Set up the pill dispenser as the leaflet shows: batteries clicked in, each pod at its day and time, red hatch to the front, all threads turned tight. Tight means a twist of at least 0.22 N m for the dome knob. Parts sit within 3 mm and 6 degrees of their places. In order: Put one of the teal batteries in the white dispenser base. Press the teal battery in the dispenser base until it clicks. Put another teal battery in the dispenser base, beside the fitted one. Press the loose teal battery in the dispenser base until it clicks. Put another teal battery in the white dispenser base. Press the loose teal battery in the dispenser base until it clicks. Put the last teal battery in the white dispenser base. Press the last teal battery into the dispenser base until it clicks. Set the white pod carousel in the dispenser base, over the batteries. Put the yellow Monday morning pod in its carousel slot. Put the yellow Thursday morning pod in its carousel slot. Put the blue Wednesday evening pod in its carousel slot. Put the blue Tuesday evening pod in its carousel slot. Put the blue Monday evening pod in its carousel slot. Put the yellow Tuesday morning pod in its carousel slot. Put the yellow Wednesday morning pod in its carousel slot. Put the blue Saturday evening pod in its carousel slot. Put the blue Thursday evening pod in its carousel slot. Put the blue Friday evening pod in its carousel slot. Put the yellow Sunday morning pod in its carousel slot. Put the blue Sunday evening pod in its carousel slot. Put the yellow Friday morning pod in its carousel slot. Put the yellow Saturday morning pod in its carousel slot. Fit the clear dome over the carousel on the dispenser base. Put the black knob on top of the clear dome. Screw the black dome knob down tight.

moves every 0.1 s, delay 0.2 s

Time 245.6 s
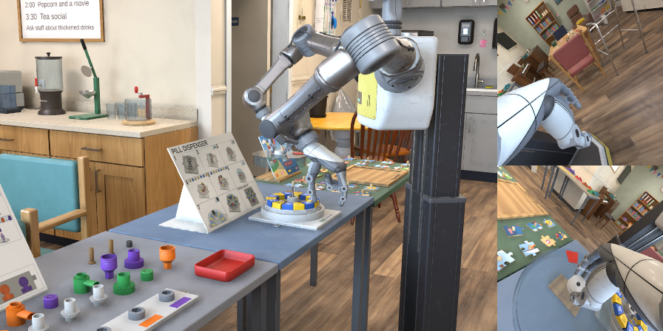C511 R532607849499600501597501475032t515526634i525574636m506574635r489547560e559501882 L549602632501600500410501543036t513485634i516414635m507453580r489457571e565504590

R522499447498518499500t502527491m500486495
R517499443499518499500t502527491e487504496
R512499439499518500500t502527491e479506492
R507499436499518500500t502527492e473508490
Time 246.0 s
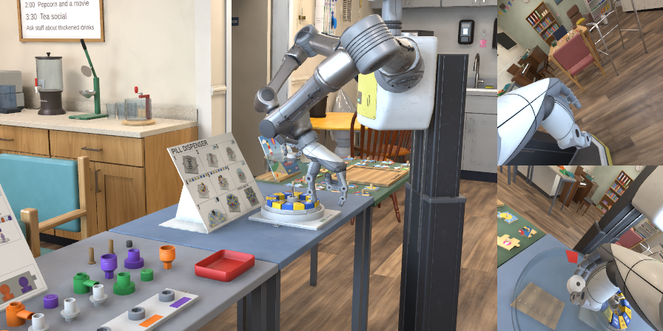C511 R542607828500600501587501451032t515526634i525574636m507574635r489547560e562501883 L549602632501600500410501543036t513485634i516414635m507453580r489457571e565504591

R503498432498518500500t502527492e465512484
R498498429498518500500t502527492
R492499425498518500500t502527492
R489499426498517500500t502527492
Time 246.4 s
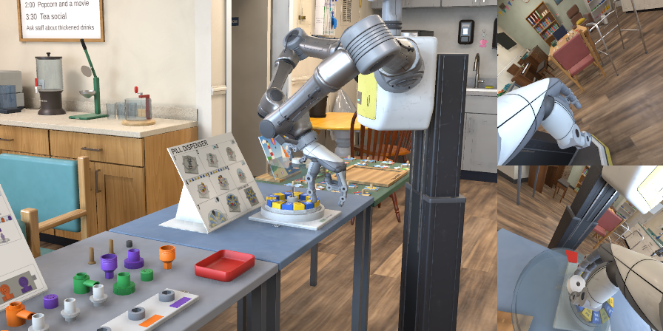C511 R543606797500600501569501428032t515526634i525574636m507574635r489547560e545506876 L549602632501600500410501543036t513485634i516414635m507453580r489457571e565504590

R489498437499514500500t502527491
R491499453499511501500t502528491
R495502474498506501500t502528491
R499507491t502527492
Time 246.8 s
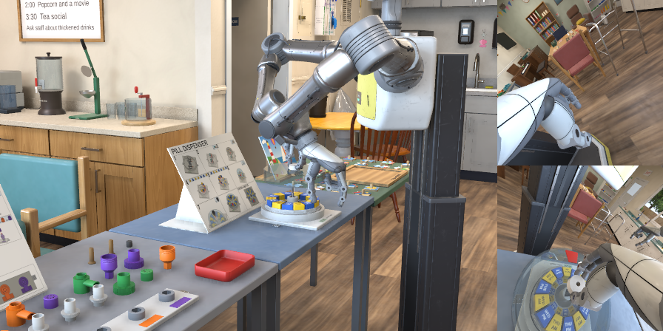C511 R538607770501600502552501415032t515526634i525574636m507574635r489547560e525509860 L548602632501600500410501543036t513485634i516414635m507453580r489457571e565504591

R501517500t502527492
R501525501t502527492
R501525501t502527492
R501519500t502527492
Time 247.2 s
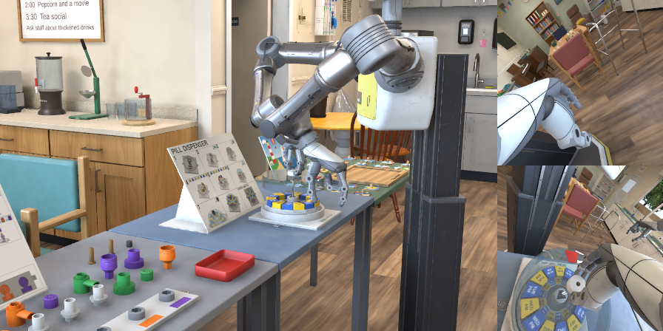C511 R538613768500600500551500414032t515526634i525574636m507574635r489547560e522515858 L549602632500600500410500543036t513485634i516414635m507453580r489457571e565504590

R501509500t502527492
Rt502527492
Rt502527492
Rt502527492
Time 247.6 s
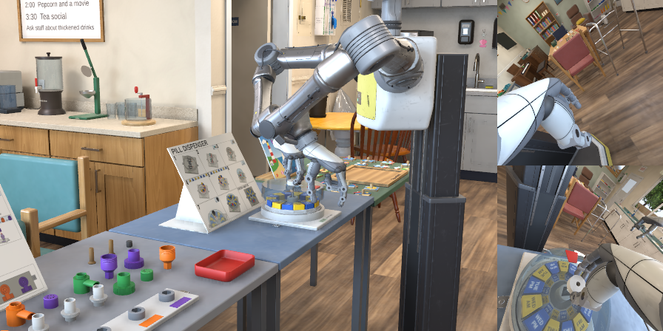C511 R537619768500600500551500414032t515526634i525574636m507574635r489547560e522519857 L549602632501600500410501543036t513485634i516414635m507453580r489457571e565504590

Rt502527492
Rt502527492
Rt502527492
Rt502527492
Rt502527491
Rt502527491
Rt502527492
Rt502527492
R502500501t502527492
Rt502527492
Rt502527492
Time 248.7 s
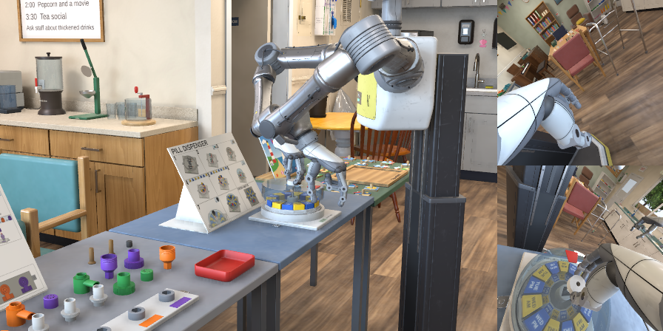C511 R537619768500600500551500414032t515526634i525574636m507574635r489547560e522519857 L549602632501600500410501543036t513485634i516414635m507453580r489457571e565504590

Rt502527492
Rt502527492
Rt502527492
Rt502527491
R501499500500499500500t502527491
R501500500t502527492
R501501500500499501500t502527492
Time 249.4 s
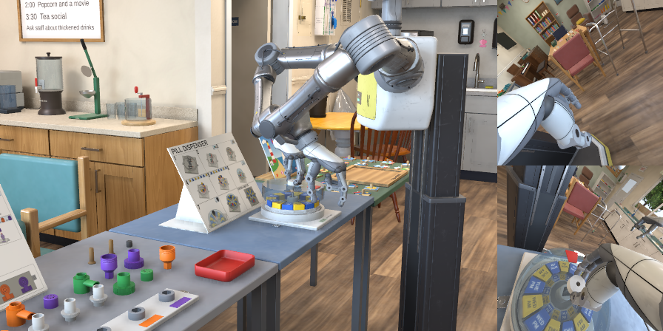C511 R538619768500600500552500414032t515526634i525574636m507574635r489547560e522519857 L549602632501600500410501543036t513485634i516414635m507453580r489457571e565504590

R501502500t502527492
R501504500t502527492
R501505501t502527492
R501505501t502527492
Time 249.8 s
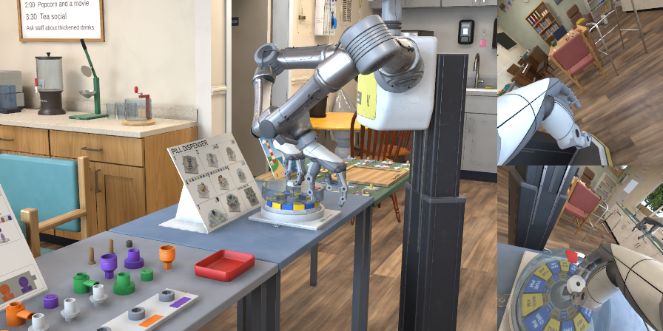C511 R538620768499600500552500415032t515526634i525574636m507574635r489547560e521520856 L549602632501600500410501543036t513485634i516414635m507453580r489457571e565504590

R501504500t502527492
R501504500t502527491
R501505500t502527491
R501505500t502527492
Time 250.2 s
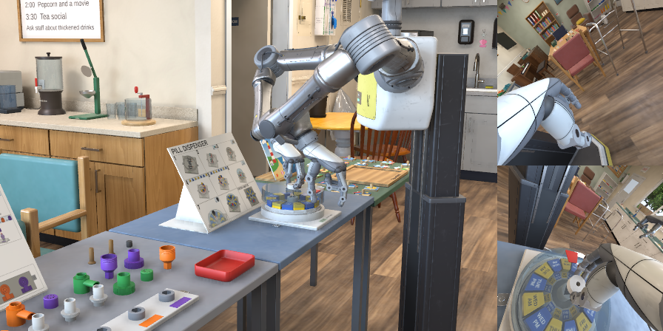C511 R538622768500600500552500415032t515526634i525574636m507574635r489547560e521521856 L549602632501600500410501543036t513485634i516414635m507453580r489457571e565504590

R501505501t502527492
R501505501t502527492
R501505500t502527492
R501504500t502527492
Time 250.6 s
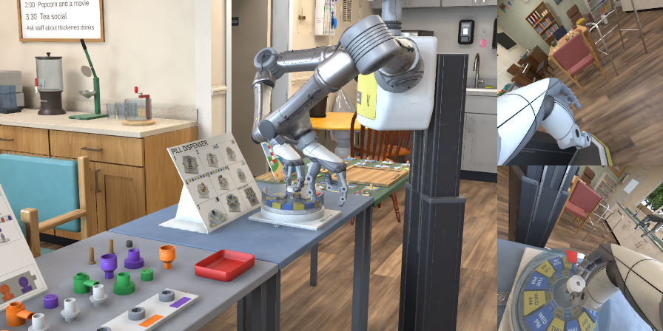C511 R538625768500600500552500415032t515526634i525574636m507574635r489547560e521524856 L549602632501600500410501543036t513485634i516414635m507453580r489457571e565504590

R501504500t502527492
R501504500t502527492
R501504501t502527492
R501504501t502527491
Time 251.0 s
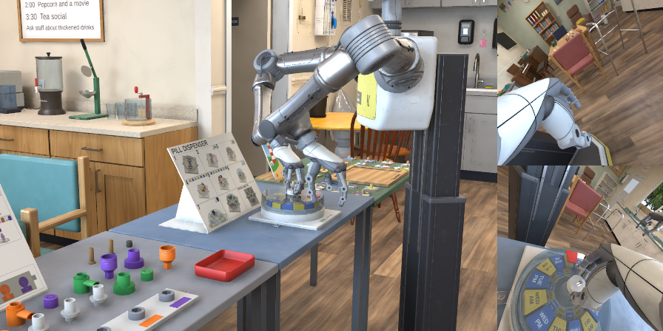C511 R537627768500600500552500415032t515526634i525574636m507574635r489547560e521525855 L549602632501600500410501543036t513485634i516414635m507453580r489457571e565504590

Rt502527492
R501499500t503528492
Rt503528492
Rt503528492
Rt503528491
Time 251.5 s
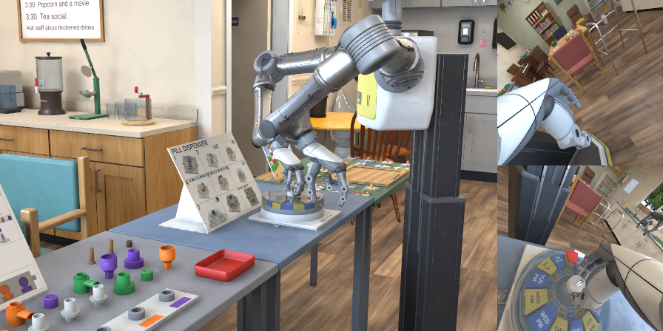C511 R537628768500600500552500415032t514526634i525573635m507574635r489547560e521526855 L549602632501600500410501543036t513485634i516414635m507453580r489457571e565504590

Rt503528491
Rt503528491
Rt502525492i499488496m499488496
Rt501512498i499494499m500495499
R501499501500500499500t500499500i499500500m501500500
Ri500501500m500501500
hold
Rt500500499i500501500m500501500
R501499500t500499500i500502500m500502500
